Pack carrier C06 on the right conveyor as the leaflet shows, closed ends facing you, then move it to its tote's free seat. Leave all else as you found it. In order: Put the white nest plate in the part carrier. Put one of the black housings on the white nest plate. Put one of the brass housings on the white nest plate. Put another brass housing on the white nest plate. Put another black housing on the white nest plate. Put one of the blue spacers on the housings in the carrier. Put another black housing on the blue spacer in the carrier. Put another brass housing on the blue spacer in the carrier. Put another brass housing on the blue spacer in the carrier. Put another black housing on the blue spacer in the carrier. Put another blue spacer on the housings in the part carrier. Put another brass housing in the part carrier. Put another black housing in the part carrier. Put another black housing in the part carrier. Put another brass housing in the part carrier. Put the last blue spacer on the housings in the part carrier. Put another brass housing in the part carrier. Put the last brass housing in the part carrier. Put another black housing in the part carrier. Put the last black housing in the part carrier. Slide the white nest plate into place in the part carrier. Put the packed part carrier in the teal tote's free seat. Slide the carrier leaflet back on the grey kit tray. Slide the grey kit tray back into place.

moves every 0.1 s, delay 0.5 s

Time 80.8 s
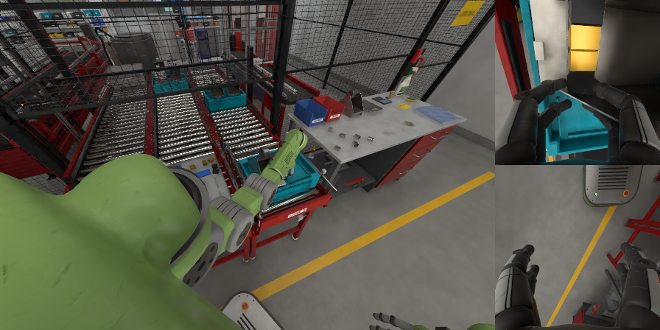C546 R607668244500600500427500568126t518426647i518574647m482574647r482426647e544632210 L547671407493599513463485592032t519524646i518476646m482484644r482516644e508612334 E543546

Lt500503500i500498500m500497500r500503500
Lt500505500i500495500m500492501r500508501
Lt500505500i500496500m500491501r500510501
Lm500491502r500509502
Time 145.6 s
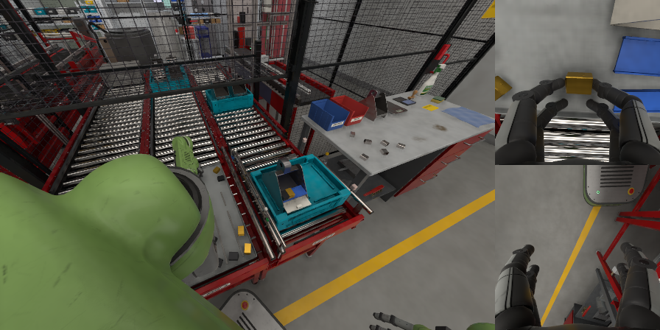C546 R608668244500600500427500568126t518426647i518574647m482574647r482426647e545633210 L420686413497600507409500458036t518526646i518474646m482478646r482522646e450615336 E543546

L537458493502528502500i500508498m500501500
L546463492503530502500
L550467492503527501500
L553469492501519501500
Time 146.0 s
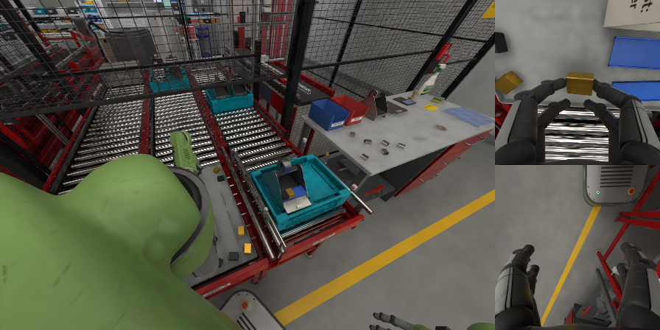C546 R608668244500600500427500568126t518426647i518574647m482574647r482426647e545633210 L421676413497600509408500461032t518523646i518476646m482482645r482518645e451614335 E543546

L555470491501512500500
L556471491500507500500
L557471491500503500500
L557472492
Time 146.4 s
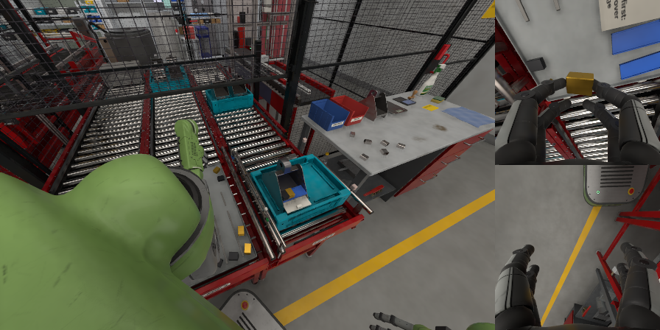C546 R608668244500600500427500568126t518426647i518574647m482574647r482426647e545633211 L436658411497599514400498496031t518523646i518476646m482483645r482516645e458613329 E543546

L557472491500498499500
L558472491499496499500
L558473491499495499500e525479502
L557474491500494500500
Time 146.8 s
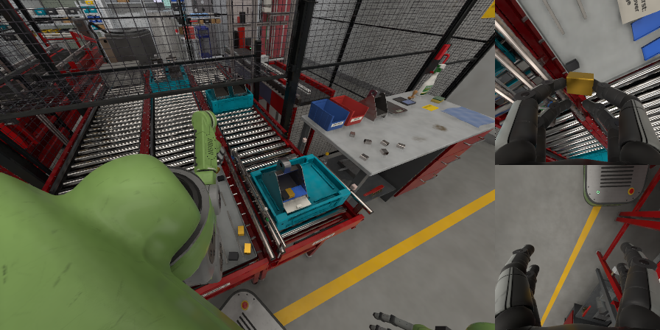C546 R608668245500600500427500568126t518426647i518574647m482574647r482426647e544633211 L460645408499599517402496517031t518523646i518476646m482483645r482516645e467611325 E543546

L556473491500494500500
L556474489499495499500
L557475488499497499500
L557476486
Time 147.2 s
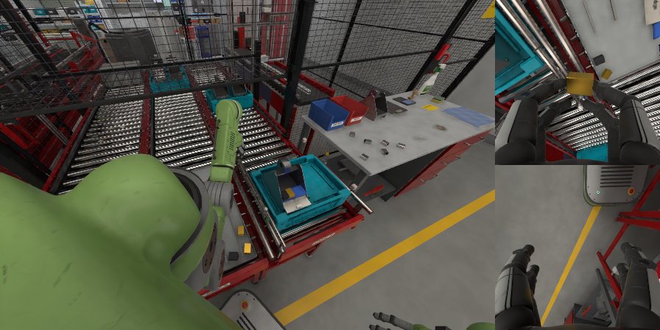C546 R608668245500600500427500568126t518426647i518574647m482574647r482426647e544633211 L485633404498598517401496514031t518523646i518476646m482483645r482516645e477605325 E543546

L556477483500503499500
L555481478499509499500
L553485474499514499500
L545491469499522499500
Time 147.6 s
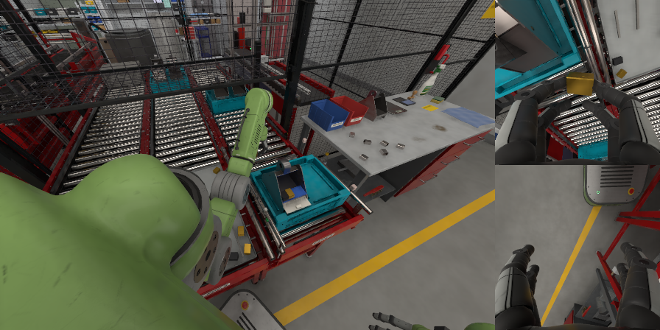C546 R608669244500600500427500568126t518426647i518574647m482574647r482426647e544633211 L507624401497598517400496506031t518523646i518476646m482483645r482516645e489597326 E543546

L535498466498529499500
Re501501501 L521506467498532499500e498495480
L511512469498534499500
L507518470498534499500
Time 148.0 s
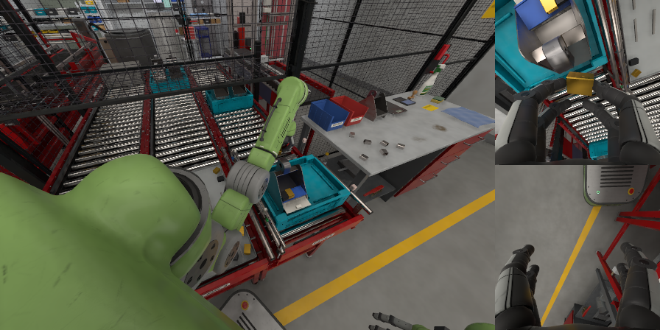C546 R607669244500600500427500568126t518426647i518574647m482574647r482426647e544633210 L535613393498599516401496511031t518523646i518476646m482483645r482516645e501588325 E543546

L506524471498533500500e495520486
L507532474498529501500e497527489
L506540478498525501500
L503539485499517501500
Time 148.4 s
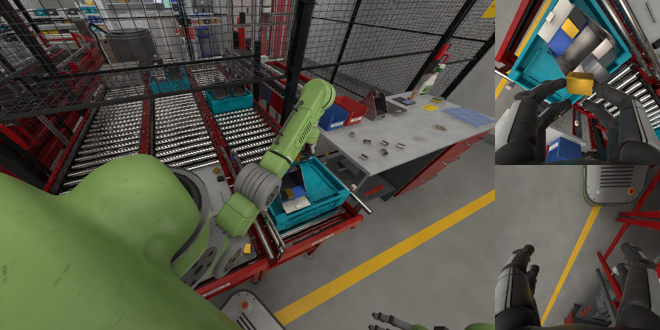C546 R607669244500600500427500568126t518426647i518574647m482574647r482426647e543634211 L551613380504599513413497549031t518523646i518476646m482483645r482516645e504585318 E543546

L501533491499509500500
L500525495499504500500
L499517498
L499508499
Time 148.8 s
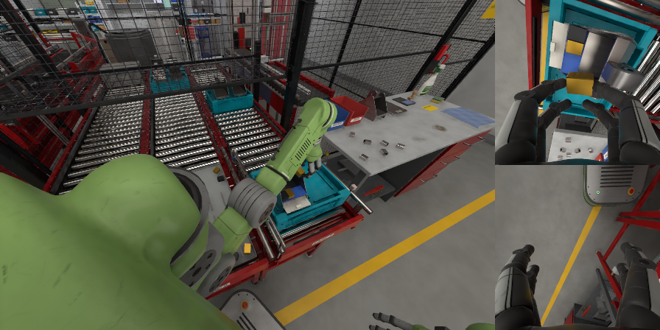C545 R608668245500600500427500568126t518426647i518574647m482574647r482426647e544633211 L556623367509599508447498585031t518523646i518476646m482483645r482516645e502592311 E543546

L499502500
L499500500
hold
hold
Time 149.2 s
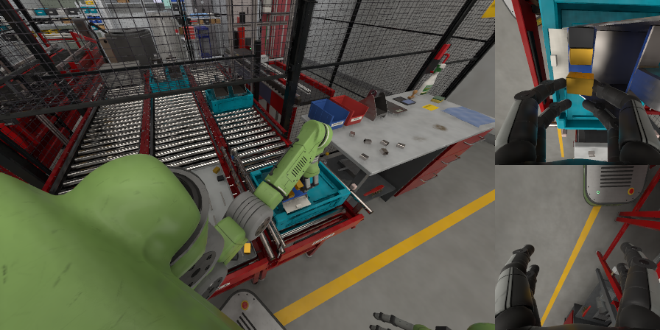C546 R607668245500600500427500568126t518426647i518574647m482574647r482426647e544633211 L557638362509599504463499593031t518523646i518476646m482483645r482516645e500602308 E543546

L498504498500501499500
L498508498500501498500
L499510499
L499511500
L498510499
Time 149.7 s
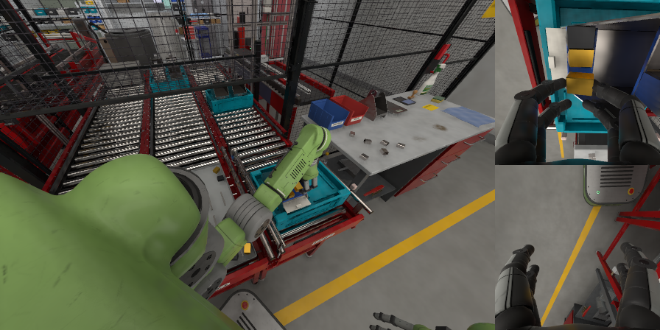C546 R608668245500600500427500568126t518426647i518574647m482574647r482426647e544633211 L557640363509599504463499593031t518523646i518476646m482483645r482516645e500603308 E543546

L498508499
L497504499
L496502498
L497501498
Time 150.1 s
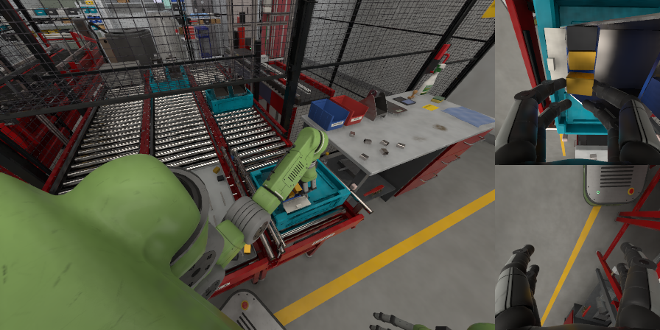C545 R608668245500600500427500568126t518426647i518574647m482574647r482426647e544633211 L557643362511599504464500593031t518523646i518476646m482483645r482516645e499606307 E543546

L498501499t500497500i500506499
Lt500499500i500502500
Lt500501500i500499500m500499500r500501500
Lt500502500i500499500m500498500r500502500
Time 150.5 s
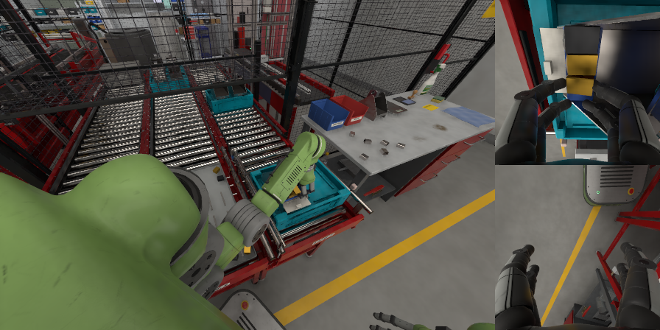C546 R607668245500600500427500568126t518426647i518574647m482574647r482426647e544633211 L556647362511599504464500593031t518523646i518476646m482483645r482516645e498609306 E543546

Lt500502500i500498500m500497500r500503500
L499500499t500502500i500497500m500497500r500503500
Lt500506500i500494500m500492501r500508501
Lt500509500i500494500m500489501r500512501
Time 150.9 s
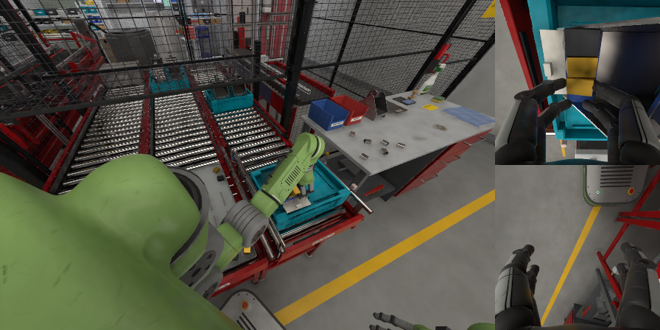C546 R607668245500600500427500568126t518426647i518574647m482574647r482426647e544633211 L555647362511599504464500593031t518523646i518476647m482483645r482516645e498609306 E543546

Lt500507500m500489501r500511501
Lt500503500r500508501
L499497499t500499500m500496501
L500488500
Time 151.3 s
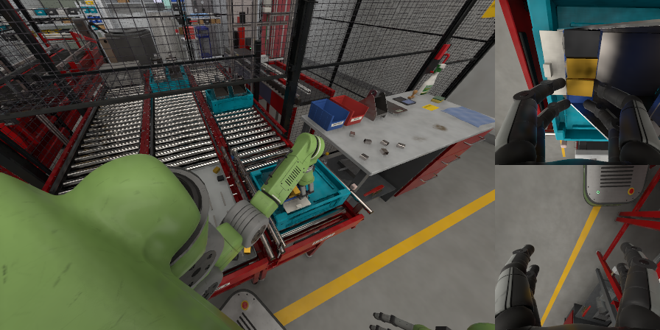C546 R608668245500600500427500568126t518426647i518574647m482574647r482426647e544633211 L555648362511599504464500593036t518526647i518474647m482481645r482518645e498609306 E543546

L501478499
L504470495r500501500
L506466494
L508461504
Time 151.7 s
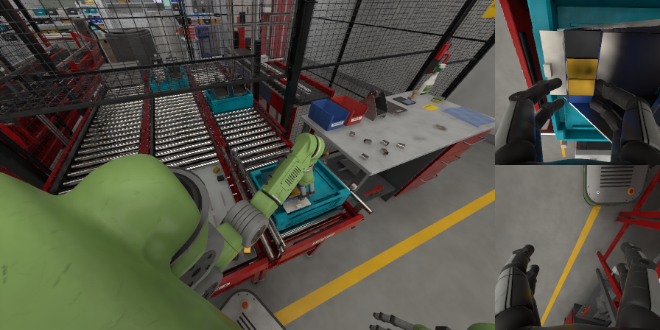C545 R608668245500600500427500568126t518426647i518574647m482574647r482426647e544633211 L555648362511599504464500593049t518534647i518468647m482471646r482529646e498609306 E543546

L509458517500501501500t500497500i500503500m500503500r500497500
L509458531t500495500i500505500m500505500r500495500
L507461541500500501500t500495500i500505500m500505500
L502465547500500501500t500498500i500501500m500501500r500499500
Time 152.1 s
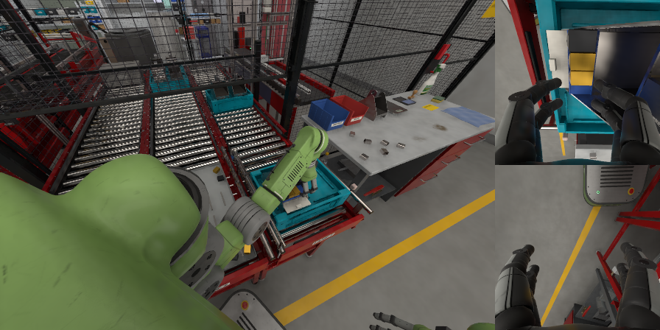C546 R608668245500600500427500568126t518426647i518574647m482574647r482426647e544633211 L556639361511599504464500593049t518532647i518468647m482468647r482531646e499604306 E543546

L496469549t500496499i500506499m500506499r500494499
L484478547501501500500t500498500i500502500m500502500r500498500
L472487543t500497499i500505499m500504499r500496499
L459498536t500496499i500507498m500506498r500494499
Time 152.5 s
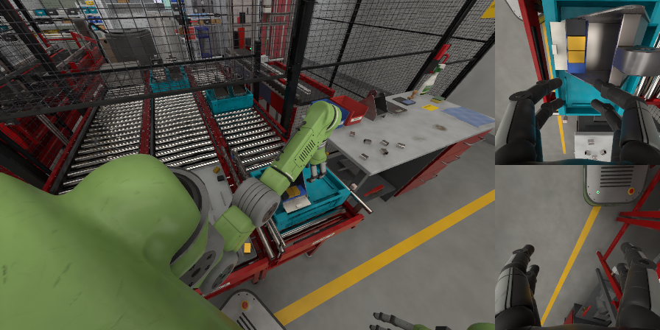C545 R608668245500600500427500568126t518426647i518574647m482574647r482426647e544633211 L560622368510599504464500593044t518530647i518470647m482470647r482530646e506590315 E543546

L454506528501500500500t500500501i500499500m500499500r500501500
L469506516t500501501i500498501m500498501r500502501
hold
hold
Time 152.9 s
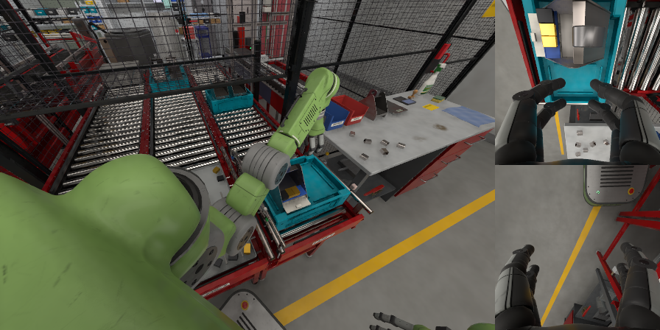C546 R607668244500600500427500568126t518426647i518574647m482574647r482426647e543633210 L560609386508600503465500594037t518526646i518474646m482474646r482526646e510574329 E543546

Li500499500
hold
hold
L475508505
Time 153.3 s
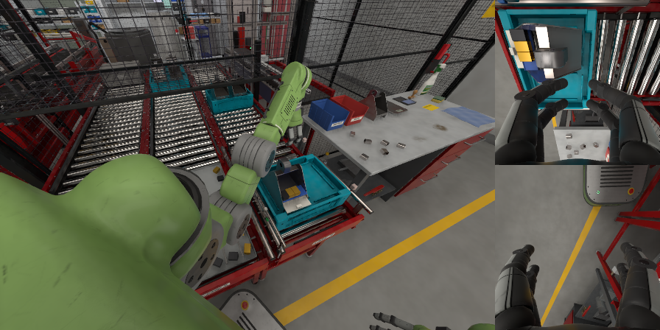C546 R608668244500600500427500568126t518426647i518574647m482574647r482426647e544633210 L543610401508600503466500594032t518525647i518476646m482476646r482524646e503573336 E543546

L451517511
L443522511500501500500
L444523509
L445525506
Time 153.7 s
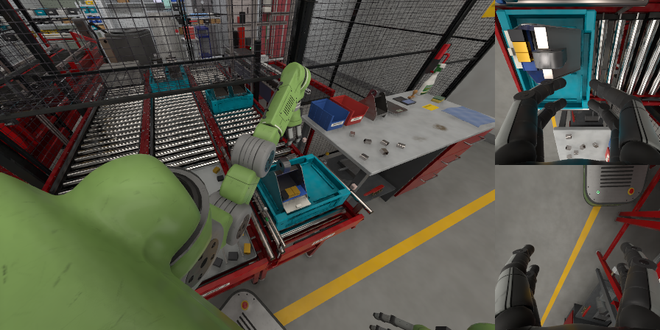C546 R607668244500600500427500568126t518426647i518574647m482574647r482426647e544633211 L543610402508600504465499594034t518525647i518475647m482475647r482525647e503574336 E543546

L447525505500500501500
L447527505500500502500
L448528504
L449529503499500502500
